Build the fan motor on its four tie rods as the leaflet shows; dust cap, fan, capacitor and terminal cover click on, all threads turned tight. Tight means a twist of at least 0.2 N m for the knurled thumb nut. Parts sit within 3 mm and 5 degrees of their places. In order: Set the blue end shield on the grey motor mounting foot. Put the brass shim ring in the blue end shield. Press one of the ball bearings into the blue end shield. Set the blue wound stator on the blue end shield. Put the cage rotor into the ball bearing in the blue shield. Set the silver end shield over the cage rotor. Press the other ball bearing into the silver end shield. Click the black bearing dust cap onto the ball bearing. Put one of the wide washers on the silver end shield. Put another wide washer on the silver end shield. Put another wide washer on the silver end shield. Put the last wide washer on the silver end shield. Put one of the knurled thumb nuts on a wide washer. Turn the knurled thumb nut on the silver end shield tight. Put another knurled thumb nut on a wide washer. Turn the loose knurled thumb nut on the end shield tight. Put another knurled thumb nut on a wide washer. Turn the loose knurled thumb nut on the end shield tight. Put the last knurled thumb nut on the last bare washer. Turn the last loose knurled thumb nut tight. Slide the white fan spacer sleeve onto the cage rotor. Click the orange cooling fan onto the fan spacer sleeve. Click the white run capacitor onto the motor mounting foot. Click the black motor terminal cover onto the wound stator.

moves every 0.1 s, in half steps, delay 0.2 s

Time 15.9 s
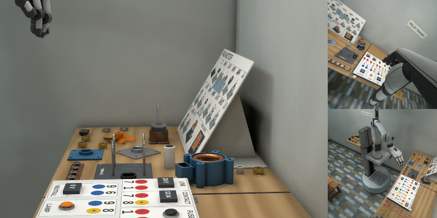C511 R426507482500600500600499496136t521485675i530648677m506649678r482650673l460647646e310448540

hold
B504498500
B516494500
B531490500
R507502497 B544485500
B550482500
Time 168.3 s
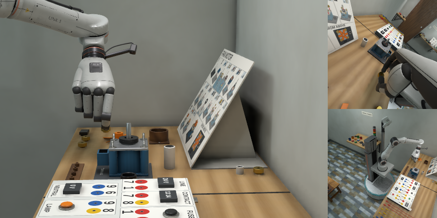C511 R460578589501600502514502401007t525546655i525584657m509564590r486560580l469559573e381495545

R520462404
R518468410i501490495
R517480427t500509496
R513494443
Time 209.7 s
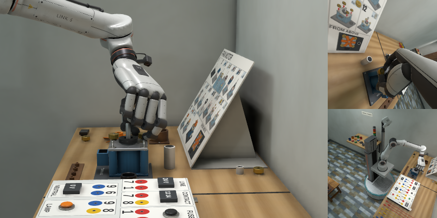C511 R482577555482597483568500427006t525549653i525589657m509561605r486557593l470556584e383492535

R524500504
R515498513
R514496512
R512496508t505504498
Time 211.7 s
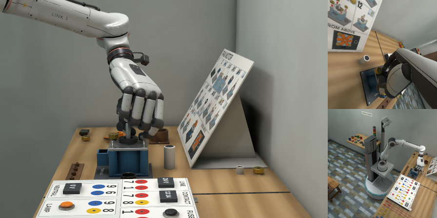C511 R482577553482597484568500427007t525547654i525588656m509561605r486557593l470556584e381491533

R515498513
R514496512t503502499
R513498509t505504498
R513496509t506506497
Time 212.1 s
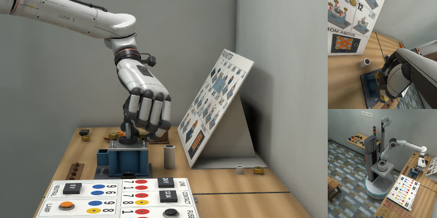C511 R486577553481597483568500427012t520541656i525588656m509561605r486557593l470556584e384493534

R511496505t508508497
Rt509510496
Rt510511496
Rt511513495
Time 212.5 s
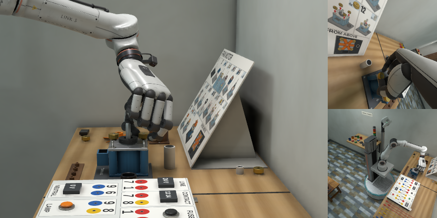C511 R487577555482597483568500427015t519539656i525588656m509561605r486557593l470556584e385493535

R510496500t511514495
R520496509t511515495
R530496521t510516494
R514496529t508517494
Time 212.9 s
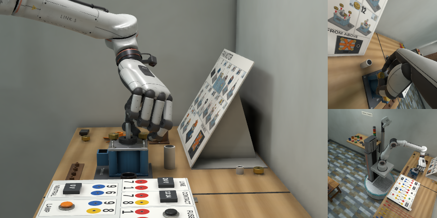C511 R487577555482597483568500427014t522539656i525588656m509561605r486557593l470556584e385493535

R482498526t501508497
R451496493t495495503
R440496456t493491504
R464500443t494492503i500496499
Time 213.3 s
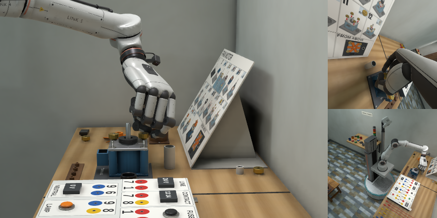C511 R488577561482597483568500427000t531555651i525589657m509561605r486557593l470556584e388495538

R505498457t497496501i500496499
R524502483i500499500
R524500504
R515498513
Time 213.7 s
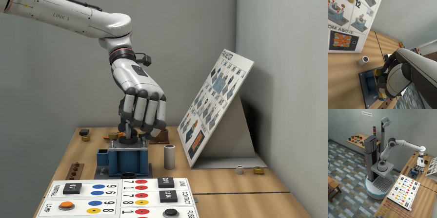C511 R483577552482597483568500427007t524546654i525588656m509561605r486557593l470556584e381492533

R514496512t504501500
R514498512t508502499
R514498512t510503499
Rt513504499
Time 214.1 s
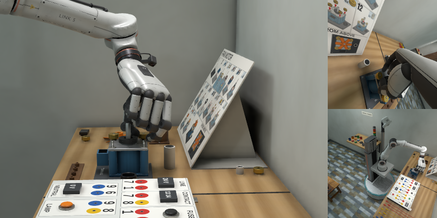C511 R486577553481597483568501427010t517543655i525588657m509561605r486557593l470556584e384493534

Rt515505498
Rt517506497
Rt519507497
R510496510t518510496
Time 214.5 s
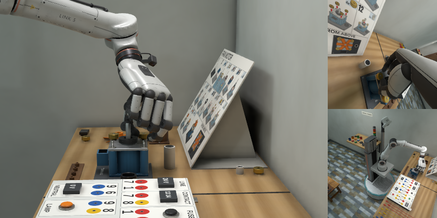C511 R487577553482597484569501427012t515542656i525588657m509561605r486557593l470556584e385493534

R512496508t512513495
R510498510t505513495
R509498511t499510496
R510496514t496505499
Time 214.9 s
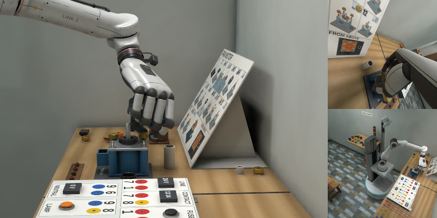C511 R488577557482597483569500427008t536546654i525588657m509561605r486557593l470556584e386494536

R502478511t492497502
R493462507t492491503i500503500
R488456506t493489503i499504500
R484464513501500498500
